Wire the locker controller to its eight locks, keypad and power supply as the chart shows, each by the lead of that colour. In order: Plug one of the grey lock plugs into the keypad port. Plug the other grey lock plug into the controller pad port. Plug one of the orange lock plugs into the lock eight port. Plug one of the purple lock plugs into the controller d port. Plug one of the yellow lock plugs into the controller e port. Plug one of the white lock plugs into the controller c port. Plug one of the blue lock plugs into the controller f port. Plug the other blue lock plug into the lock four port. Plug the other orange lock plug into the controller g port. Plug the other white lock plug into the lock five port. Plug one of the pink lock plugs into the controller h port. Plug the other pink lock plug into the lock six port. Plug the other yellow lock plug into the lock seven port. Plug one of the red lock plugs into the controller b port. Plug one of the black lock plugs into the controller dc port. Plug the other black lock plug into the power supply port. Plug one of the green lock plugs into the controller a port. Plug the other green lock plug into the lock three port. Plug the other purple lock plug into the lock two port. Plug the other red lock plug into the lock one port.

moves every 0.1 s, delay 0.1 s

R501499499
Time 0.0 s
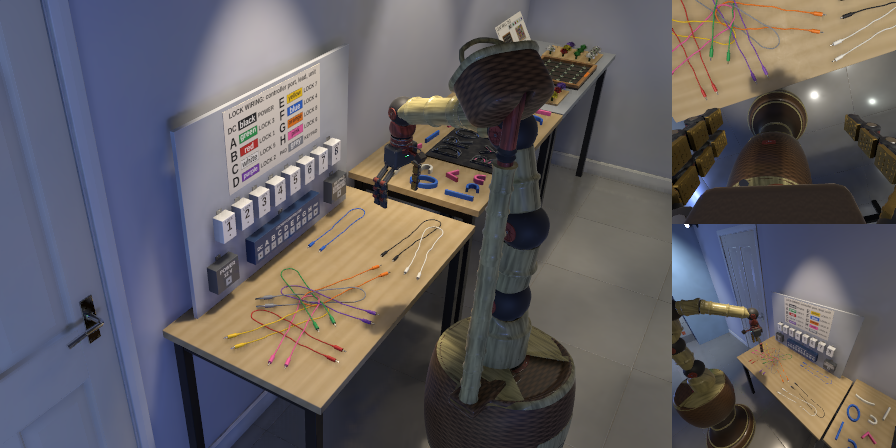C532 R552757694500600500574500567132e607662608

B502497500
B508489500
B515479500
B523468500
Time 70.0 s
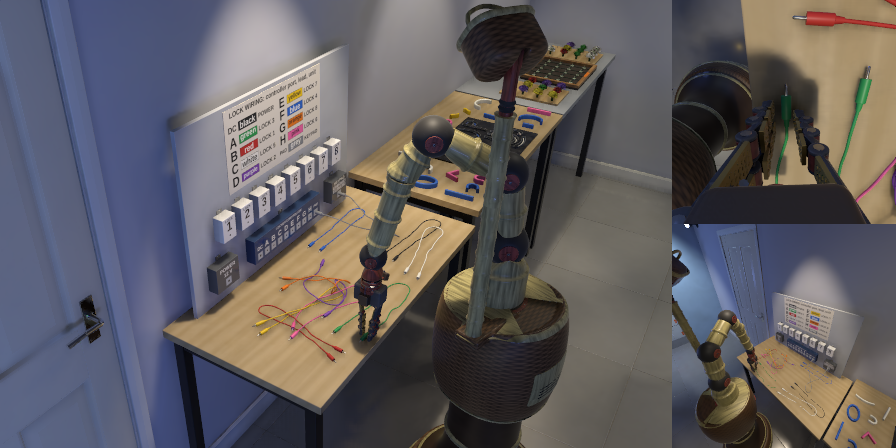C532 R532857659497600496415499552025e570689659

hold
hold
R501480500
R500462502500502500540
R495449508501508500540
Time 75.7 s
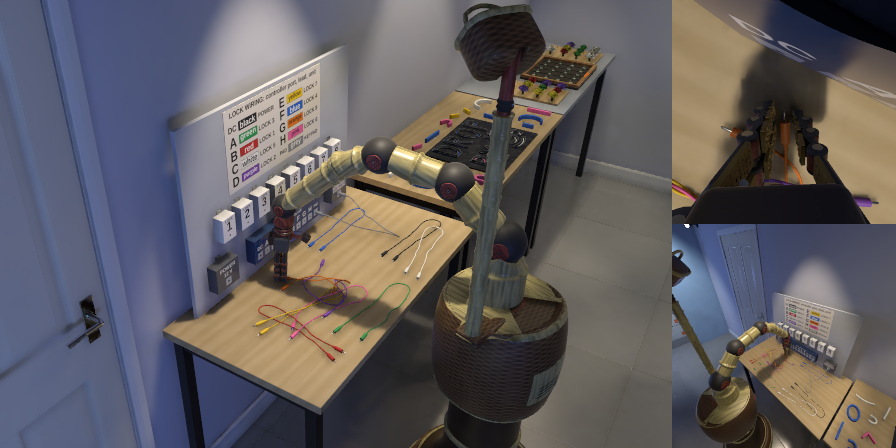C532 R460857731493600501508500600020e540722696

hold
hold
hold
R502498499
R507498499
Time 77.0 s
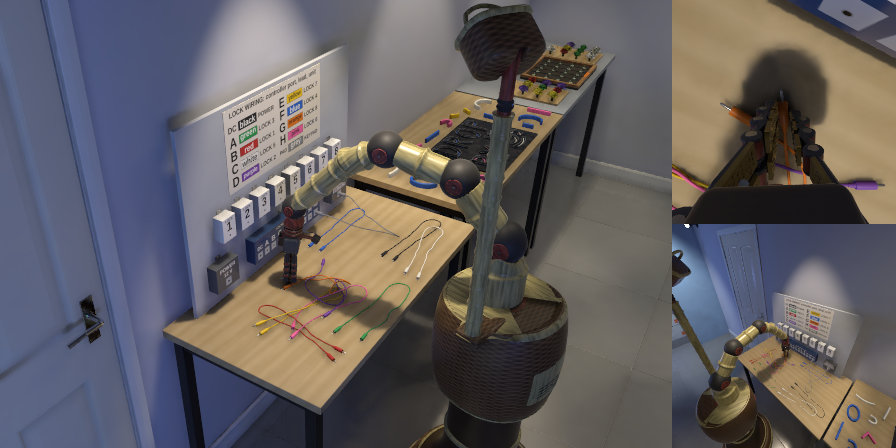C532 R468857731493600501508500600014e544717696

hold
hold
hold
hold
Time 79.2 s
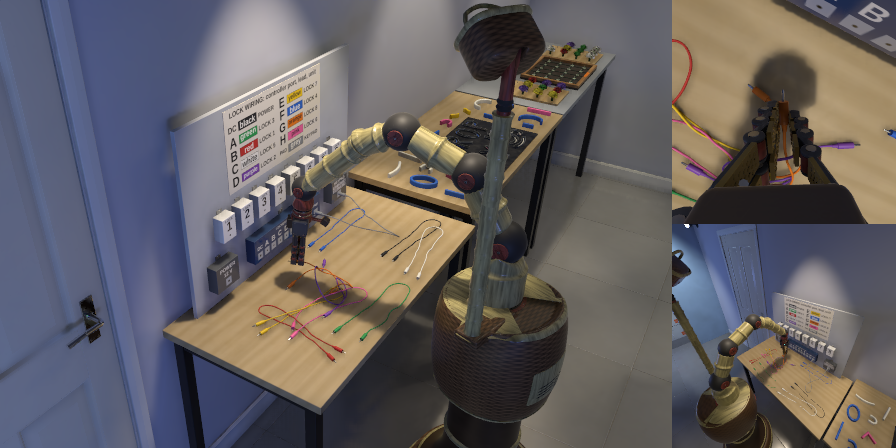C532 R477832729490600501507500600011e558697690

R524435495
R525435494499500501500
R525435494499500501500
R525435494500500501500
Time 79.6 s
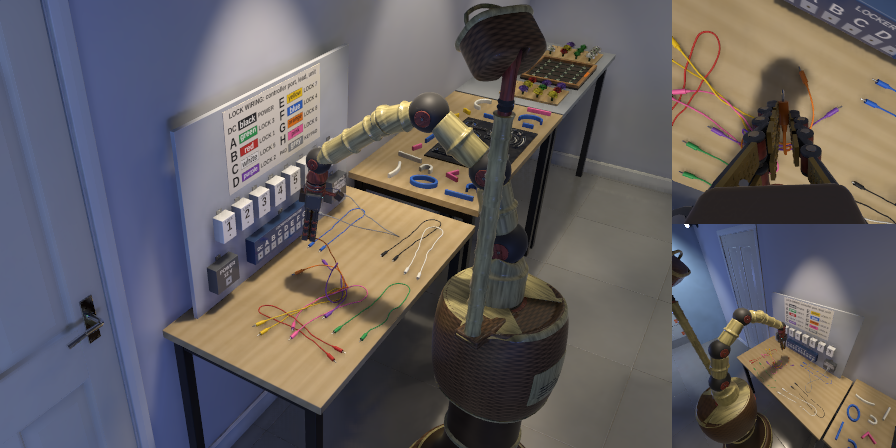C532 R487805726487599501508500600011e575681683

R522434494500500501500
R519433495500500502500
R516432496499500503500
R513431498500500503500
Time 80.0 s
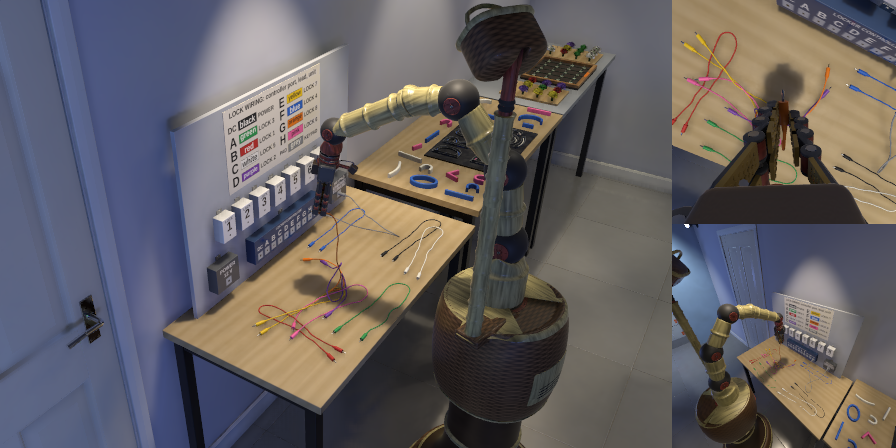C532 R495778724483599502508500600011e592670676

R509430499500500504500
R505430499500500505500
R502430499500500505500
R500430499500500505500
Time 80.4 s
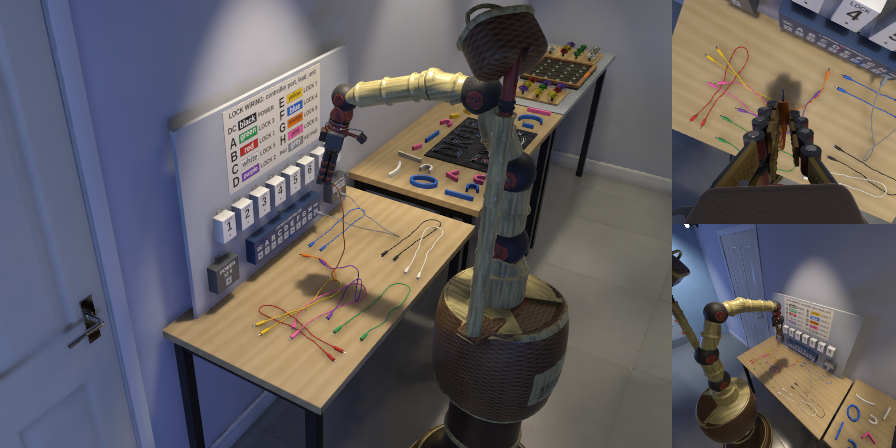C532 R497750724477597502508500600011e603664670

R499430500500500506500
R500430500500500507500
R500430500500500507500
R500430501501500506500
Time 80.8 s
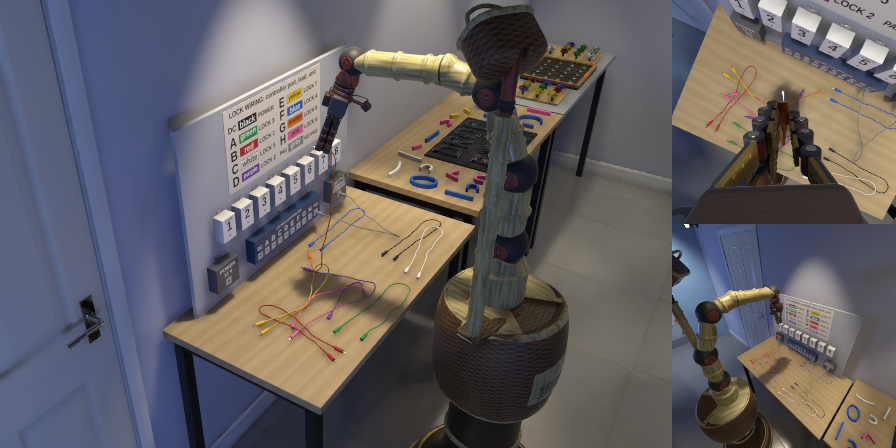C532 R496721724468595503508500600011e609661667

R500431500501500506500
R499432500500500507500
R499431500500500507500
R500431500500500506500
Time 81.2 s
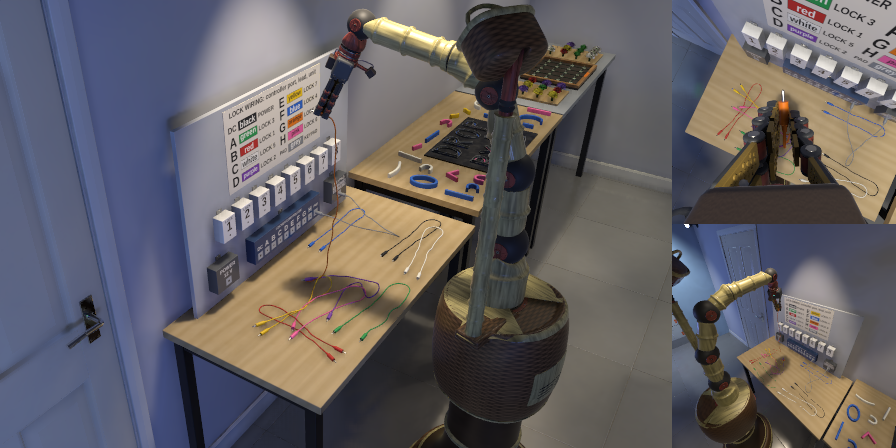C532 R495693724459591503508500600011e609660668

R500432500501500506500
R500435501501500507500
R500444501500500506500
R501455500500500505500
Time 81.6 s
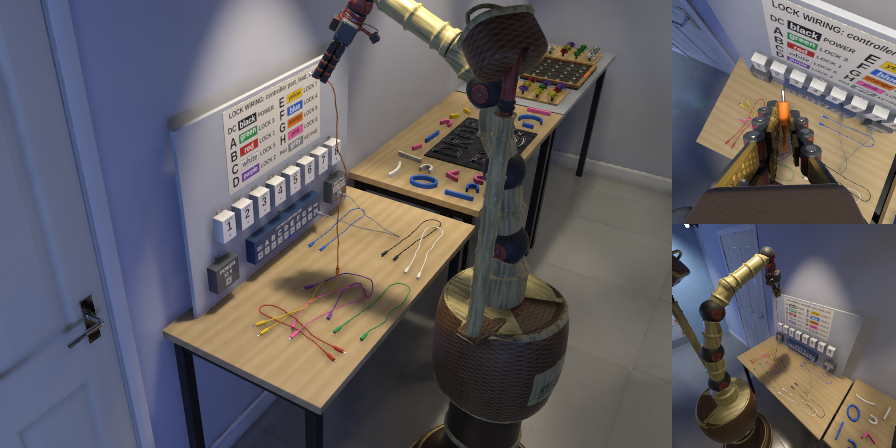C532 R495664724451587504508500600011e602662672

R500475500
R501490500
hold
hold
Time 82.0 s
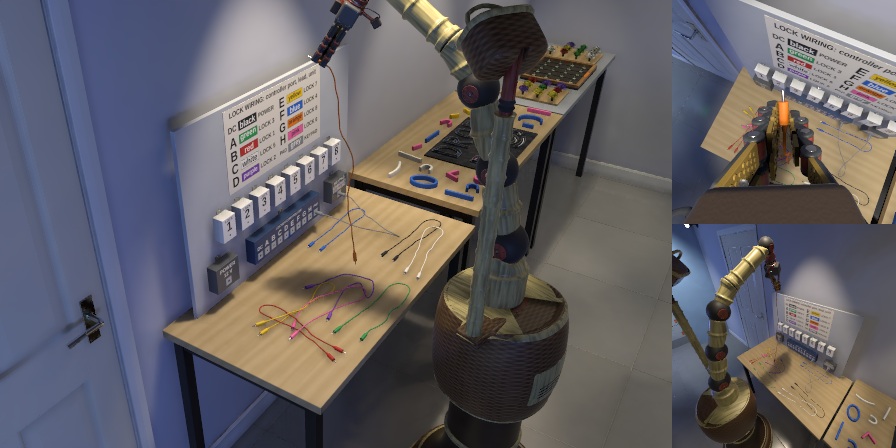C532 R494660724450587504508500600011e599663674

hold
hold
hold
hold
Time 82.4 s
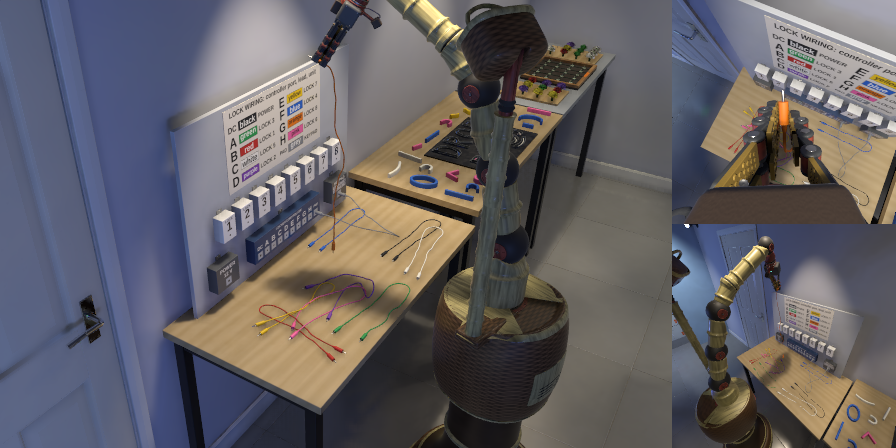C532 R495660724450586504508500600011e600662674

R508506510500501499500
R514513520
R518517526499502499500
R518517526500503498500
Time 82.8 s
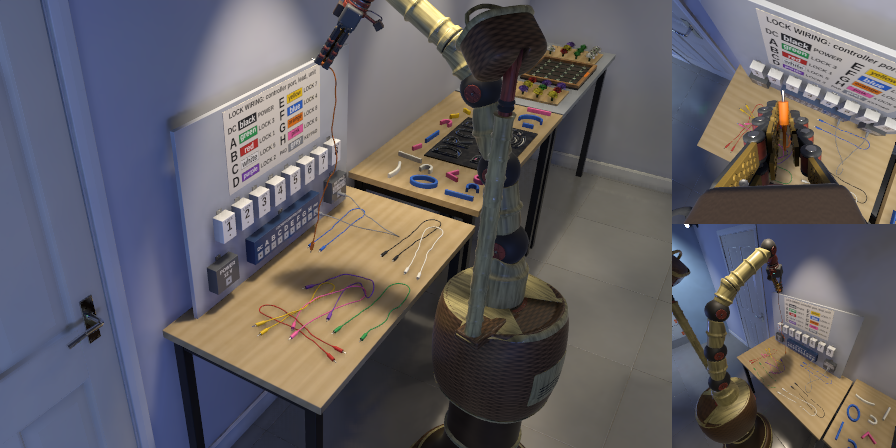C532 R498665731451587504510501600011e603662675

R517517525500503497500
R516517524500503497500
R516518524500503498500
R517517525500502498500
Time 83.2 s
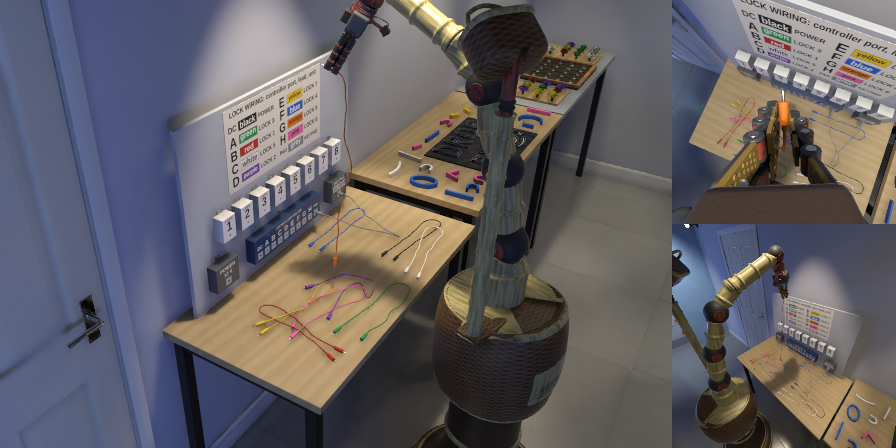C532 R504673741454589506514501599011e605662676

R518516525501502498500
R517517525500503498500
R516517524500503498500
R516517525500503498500
